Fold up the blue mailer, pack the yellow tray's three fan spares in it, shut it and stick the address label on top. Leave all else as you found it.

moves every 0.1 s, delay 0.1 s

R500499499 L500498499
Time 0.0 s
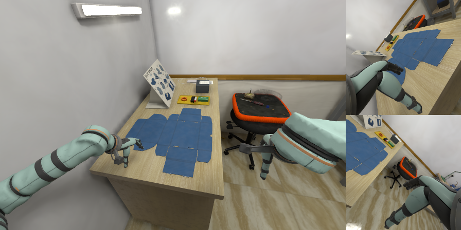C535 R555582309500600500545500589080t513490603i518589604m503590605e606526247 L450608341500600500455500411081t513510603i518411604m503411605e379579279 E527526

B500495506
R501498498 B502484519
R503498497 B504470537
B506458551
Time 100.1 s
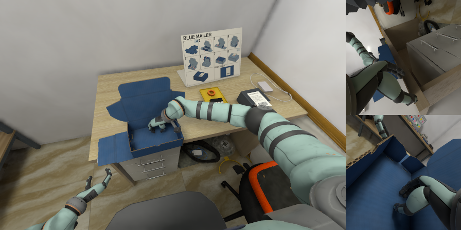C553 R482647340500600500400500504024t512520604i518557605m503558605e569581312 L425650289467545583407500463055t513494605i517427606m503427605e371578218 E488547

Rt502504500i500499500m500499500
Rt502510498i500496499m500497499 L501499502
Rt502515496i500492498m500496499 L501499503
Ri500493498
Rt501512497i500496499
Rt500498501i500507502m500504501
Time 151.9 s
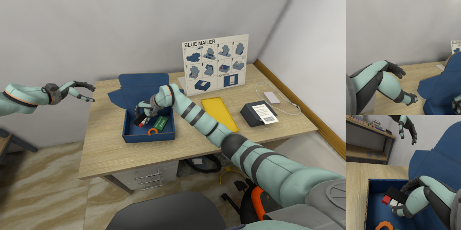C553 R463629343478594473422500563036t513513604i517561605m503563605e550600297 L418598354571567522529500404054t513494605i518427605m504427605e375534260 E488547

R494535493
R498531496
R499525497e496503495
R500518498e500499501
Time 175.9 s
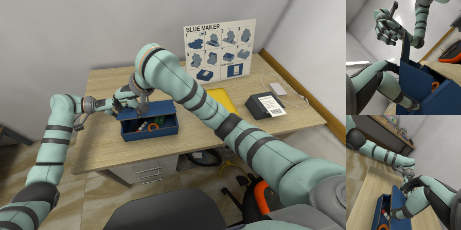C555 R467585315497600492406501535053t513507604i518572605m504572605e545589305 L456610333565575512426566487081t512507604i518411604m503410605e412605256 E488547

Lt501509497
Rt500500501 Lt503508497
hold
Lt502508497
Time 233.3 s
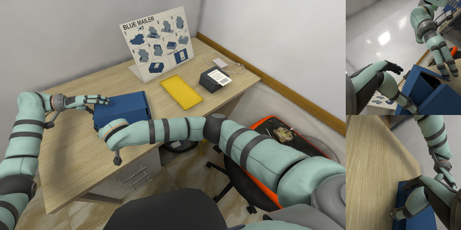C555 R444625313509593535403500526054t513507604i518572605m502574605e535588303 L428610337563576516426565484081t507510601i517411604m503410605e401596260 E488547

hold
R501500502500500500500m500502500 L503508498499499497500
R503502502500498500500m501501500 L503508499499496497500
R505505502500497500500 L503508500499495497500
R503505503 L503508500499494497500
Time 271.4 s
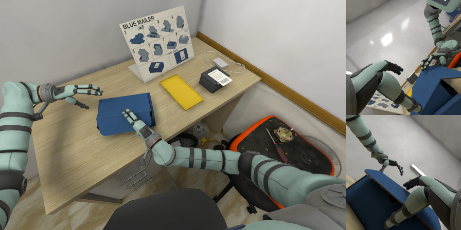C555 R458615327437544564469410532080t513489603i518589604m503590605e567609282 L426599338566574516428567483081t513511603i518411604m504410605e398592260 E488547

R499481505e499493511
R499481506t500501500e499492512
R499482507
R499482508
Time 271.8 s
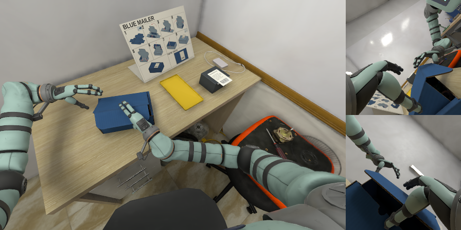C555 R457608330437545564469410532080t513490603i518589604m503590605e566606286 L426599338566574516428567483081t513511603i518411604m504410605e398592261 E488547

R499484508
R500490505
R500495501501499501500
hold
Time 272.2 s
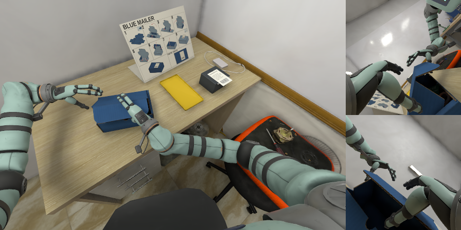C555 R457603333437544564469410532080t513490603i518589604m503590605e566605288 L426599338566574516428568483081t513511603i518411604m504410605e398592260 E488547

R501499499500500500500
R501499499
hold
hold
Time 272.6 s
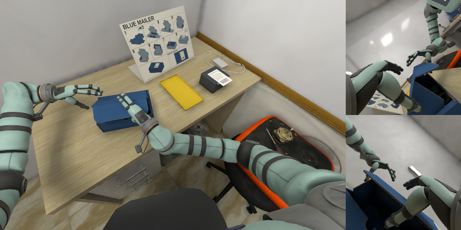C555 R457603333437544564469410531080t513490603i518589604m503590605e566605288 L426599338566574516428567483081t513511603i518411604m504410605e398592260 E488547

hold
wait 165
R517500498 L489494490496490509500
R534502497 L477489480492481517500
R543501499e540493495 L473486476491478519500e475500463
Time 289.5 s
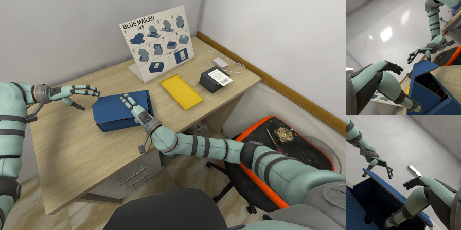C555 R464604332437544564469410531080t513490603i518589604m503590605e573605286 L420597333553583519424556468081t513511603i518411604m504410605e393593252 E488547

R547500505e542488496 L474488477491479519500e477495468
R549501509e542486493 L477498480492482516500
R548503511498500499500e541483493 L481509482494487511500
R541506512489498491500e539469507 L486521485497493506500
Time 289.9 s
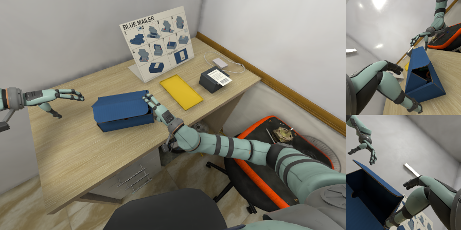C555 R484605336437545563468411532080t513490603i518589604m503590605e591599284 L408597325526594520425533442081t513511603i518411604m504410605e384592239 E488547

R532510510478495483500e534450525 L491531488
R524515508472494479500e523435538 L497537493
R519520508471494478500e508430542 L501540497
R510528506474495480500e492444538 L503540499
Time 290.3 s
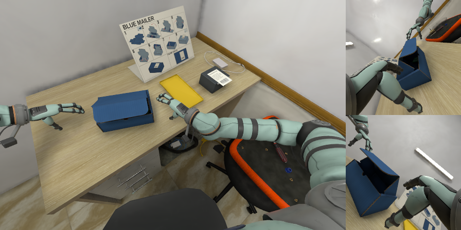C555 R496613339451580534443441557080t513490603i518589604m503590605e602573297 L406613322524595520426531441081t513511603i518411604m504410605e389599233 E488547

R500533502478496484500e479463532 L504537500
R491531499484497488500 L508531501
R486525497491498492500 L511523502
R487514496496499496500 L510511501
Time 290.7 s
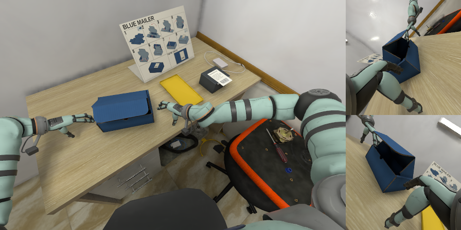C555 R494628338466593511431467565080t513490603i518589604m503590605e592565308 L409628323524595520426531441081t513511603i518411604m504410605e396605233 E488547

R491503496 L508502501
R494499497 L507498501
R496498498 L506497500
R497497499499500500500 L504496500499500500500
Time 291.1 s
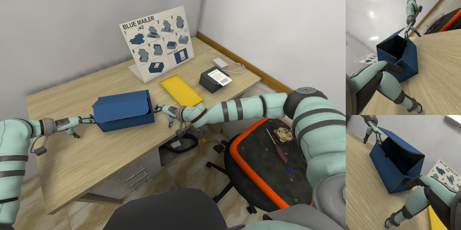C555 R491629338467594510431469565080t513490603i516588605m503590605e589566309 L412629323524595520426531441081t513511603i517413605m504410605e397605233 E488547

R498495500498500500500i502502499 L502495501498500500500
R498491502496500499500 L500491503497500499500i502496499
R498486503495499499500 L500487505495500499500
R498483505494499499500i503505498 L499484506494500499500i501494498
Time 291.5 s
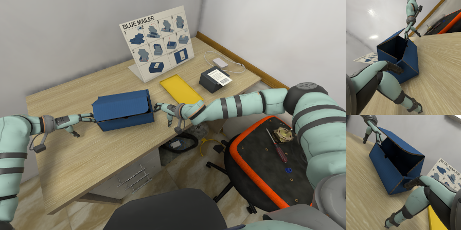C555 R490626338468595505430473567080t513490603i516585606m503590605e588560311 L412626324525596515426528439081t513511603i517415605m504410605e395603235 E488547

R498481507493500499500i503507498 L499483507493500498500
R497480508492500498500i504508497 L499481509492500497500i502493497
R497480510492499498500i504508497 L499481510492500497500i502492497
R496480511492499498500i504508497 L498481511492500498500
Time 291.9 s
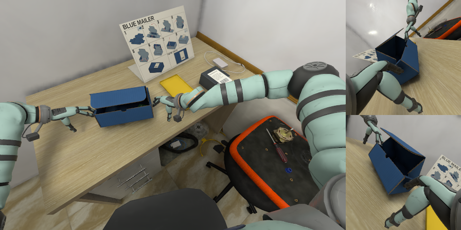C555 R489619342471596494430483569080t513490603i517587605m503590605e583547316 L411619328528596504427524436081t513511603i517415606m504410605e391597243 E488547

R496480511491499498500 L498482512492500498500i502490496
R495482511492499498500i505508497 L499484513492500498500i502490496
R494484510492499499500 L499485512492501498500i502489495
R494488508493499499500 L499487511493501498500
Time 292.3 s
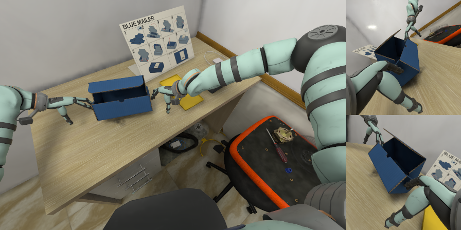C555 R488612347474595481429495571080t513490603i516589604m503590605e571528318 L409613333531595492428517433081t513511603i517415605m504410605e388589252 E488547

R496487509495500499500e444452495 L500489510495500499500i503488495
R497488507i506506498e456467495 L501491507497500499500i504486494
R498491503499499499500i507505498e470484496 L502493503498500499500
R499496500 L503496501i504486494
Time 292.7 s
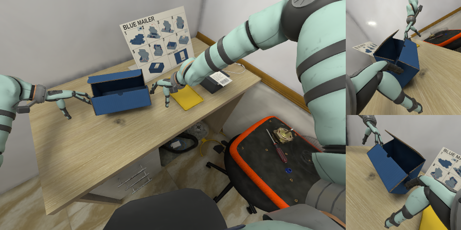C555 R488609351475594477430499572080t513490603i516590604m503590605e556514316 L409611336532594486428515432081t513511603i517413605m504410605e389585258 E488547

hold
Ri507505498 Li504487494
hold
Ri508505498
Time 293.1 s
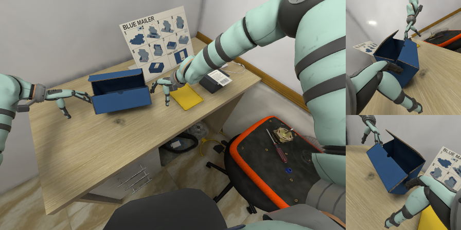C555 R488609352476594477430500572080t513490603i517589604m503590605e555514316 L408611336532594486429514432081t513511603i517410604m504410605e389584258 E488547

hold
hold
hold
hold
Ri508507497
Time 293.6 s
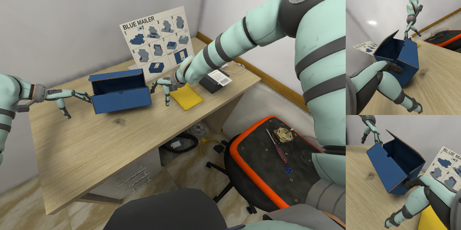C555 R488609352476594477430500572080t513490603i517588604m503590605e555513316 L408611336533594486429514431081t513511603i517410604m504410605e389584258 E488547

hold
Li504490495
Ri508506497
Ri508504498
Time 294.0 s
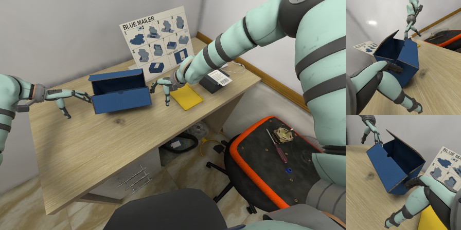C555 R488609352476594477430500572080t513490603i518588604m503590605e555513316 L408611336533594486429514431081t513511603i518411604m504410605e389584258 E488547

Ri507502499
Ri506500501 Li504489495
Ri505499501
Ri504499501
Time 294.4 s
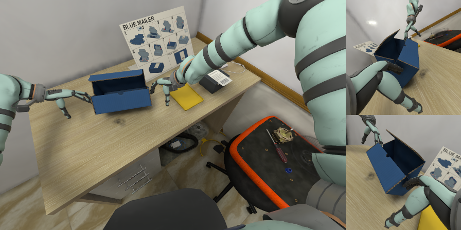C555 R488609351476594477430500572080t513490603i519582605m503590605e555513316 L408611336532594486429514432081t513511603i518411604m504410605e389584258 E488547

hold
Ri503502500
hold
Li503492496
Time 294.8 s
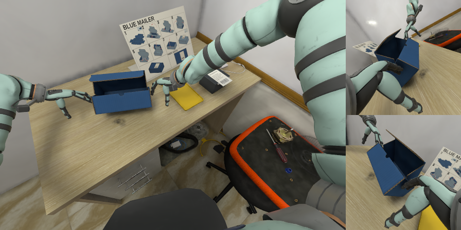C555 R487609351476594477430500571080t513490603i519577607m503590605e555513316 L408611336532594486429514432081t513511603i518409603m504410605e389584258 E488547

Ri502506499
hold
Ri502507499 Li503493496
Ri502507499
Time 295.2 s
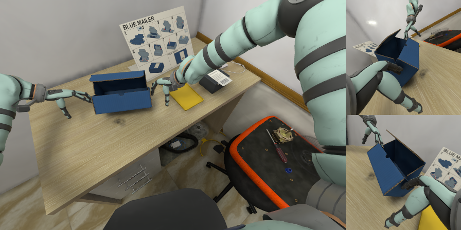C555 R487608351476594477430500571080t513490603i519577607m503590605e555513316 L409611336532594486428514432081t513511603i518410604m504410605e389584258 E488547

Ri502507499 Li503493496
Ri501508498
hold
Li502492496
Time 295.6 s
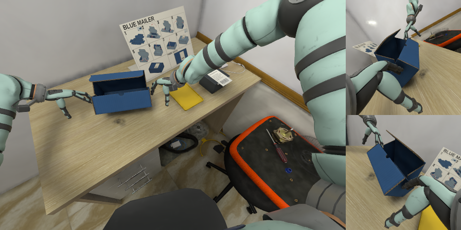C555 R487608351476594477430499571080t513490603i518579606m503590605e555513316 L409611336532594486428514432081t513511603i518411604m504410605e389584258 E488547

hold
Ri502505499
hold
hold
Ri502504500
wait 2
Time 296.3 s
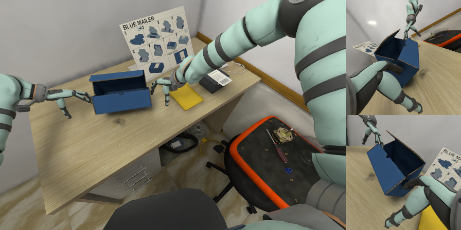C555 R487608351476594477430499571080t513490603i517580606m503590605e555513316 L409611336532594486428514432081t513511603i518411604m504410605e389584258 E488547

Ri502505498
Li502492496
Ri502506498
Ri502504500 Li501492496
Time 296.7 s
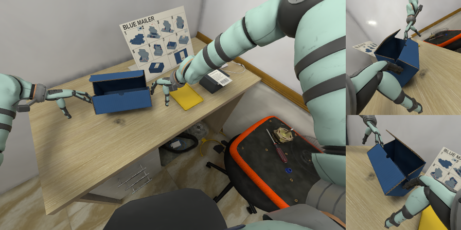C555 R487609351476594477430500571080t513490603i517580605m503590605e555513316 L409611336532594486428514432081t513511603i518411604m504410605e389584258 E488547

Ri502502500
Ri502502500
Ri502503499
hold
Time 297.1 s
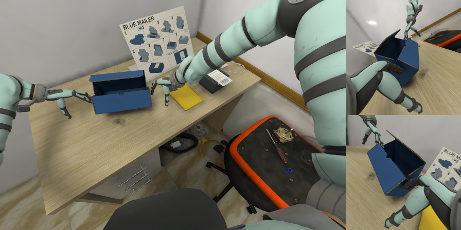C555 R487608351476594477430500571080t513490603i517580606m503590605e554513316 L409611336532594486428514432081t513511603i517411604m504410605e389584258 E488547

hold
Ri503502500
Ri503501501
Li502493497
Ri502503499
Ri502504499
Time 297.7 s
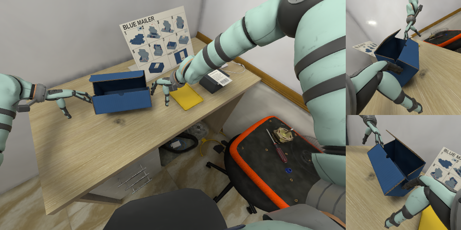C555 R487609351476594477430500571080t513490603i518578607m503590605e554513316 L409611336532594486428514432081t513511603i517410604m504410605e389584258 E488547

Ri502506498
hold
R499498499499499501500i502506499 L502496501499501500500i503494497
R497495503497499500500e480495497 L501494505497501499500
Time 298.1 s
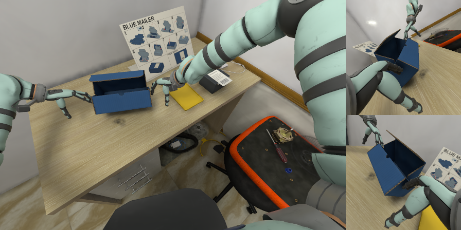C555 R487608352475594476430500571080t513490603i517579606m503590605e553513316 L409610337532593485428514432081t513511603i517411604m504410605e389584259 E488547

R497493506495499499500e475496497 L500493508496500499500
R497494506495499499500e480499498 L499492508496500499500
R497494504497499499500e488502500 L500493506
R499497501498499500500 L502495502499500500500i502491496
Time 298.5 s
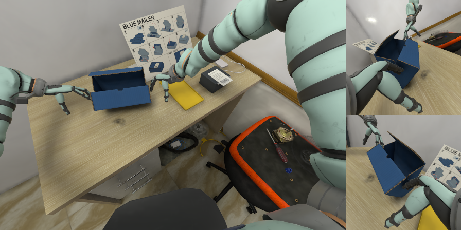C555 R486606355477593470430505571080t513490603i517580606m503590605e547511314 L408608340534592480428511431081t513511603i518412605m504410605e391580264 E488547

R500499497500499501500 L503498497500500500500
R500502493502499501500i503504499 L504500492502500500500
R501505488504498501500 L504503486505499501500
R502509483506497502500 L505506480507498502500
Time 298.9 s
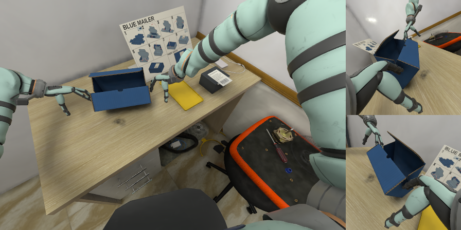C555 R487607353477593473429503570080t513490603i517580606m503590605e551512315 L408610337533593483429513431081t513511603i518412605m504410605e389583259 E488547

R502513480508496503500i503504499 L507508475508497502500i502491496
R503515479509496503500 L508510474509497502500e500527464
R504516480509496503500i503504500 L508512474510498502500i502490496
R504517482510496504500i503503500 L508514475510498502500
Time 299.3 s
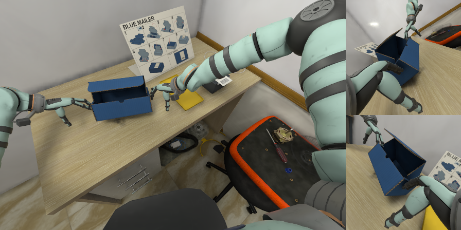C555 R488614345475595484426492566080t513490603i517579606m503590605e570528318 L410615327530595497432519430081t513511603i518411604m504410605e388593243 E488547

R504517483510496504500i503504499 L508515477510498502500
R503517485509497504500i503506498 L507515479509498503500
R502517487508497504500 L506515482508499503500
R502516489508497504500i502505500 L506514485507499502500i502494497
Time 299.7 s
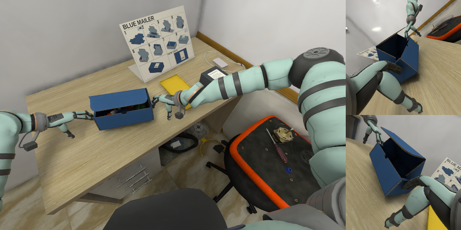C555 R489622340471595496424479562080t513490603i518578606m503590605e583548316 L412622319525596511433526430081t513511603i518409603m504410605e392602229 E488547

R502515491507498503500 L505512488507499502500
R501512492506499503500i502503500 L504510491506500502500i502494497
R501509494505499502500i502505499 L504508494504500502500i502494498
R501507496503499501500i502506498 L503506496503500501500i502495498
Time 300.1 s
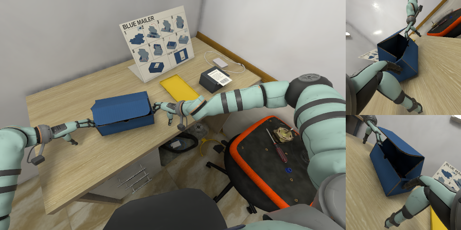C555 R490627338467594504424471558080t513490603i518579607m503590605e587559312 L413627315522596520433529432081t513511603i518409603m504410605e396607222 E488547

R501505497502499501500i502506498 L502504497503500500500
R501503498 L500502498
R503501499 L498499498i502495498
R506499501i502501500 L494497497e500500501
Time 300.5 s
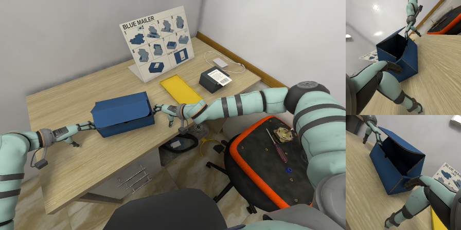C555 R491629338466594506424470557080t513490603i518583605m503590605e588562311 L413629314522595522433531432081t513511603i519408603m504410605e398608221 E488547

R509494501i501499501 L491490496500501500500i501498499
R512487499i499503500 L490476496i499503502
R511482496i498505499 L489465498502502497500i498505502
R510480493 L491461502505506492500
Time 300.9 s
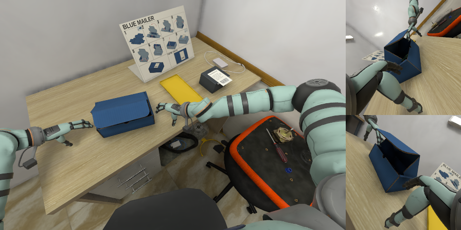C555 R495625337466594505424470557080t513490603i519587605m503590605e592557310 L408620313524594523433533434081t513511603i519408603m504410605e393604221 E488547

R509482490e509484498 L493462506507508489500i499503501
R508483488e509486497 L495463509508509488500
R507483486i500501500e509488496 L500468512509509487500
R506483486e509489496 L506476515509510486500
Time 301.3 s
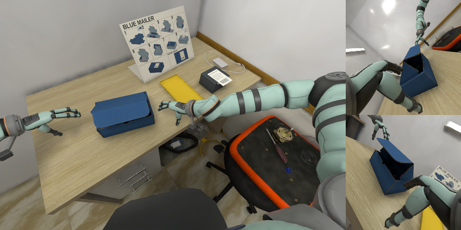C555 R498617333467594506424470557080t513490603i518589604m503590605e597551308 L407605318544585529433552448081t513511603i518411604m504410605e389600228 E488547

R505486488e507491497 L514485519510511485500
R503493493e502495499 L521494524511512484500
Re500499500 L524499527511512483500
R501499500 L524502527510512484500
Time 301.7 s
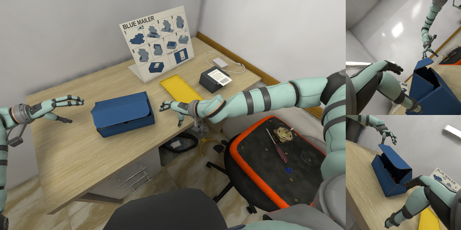C555 R500614330467594505424470557080t513490603i518589604m503590605e599549307 L415601328568566531441575470081t513511603i518411604m504410605e395600243 E488547

L520502521508509488500
L512500510505505493500
L505498502
hold
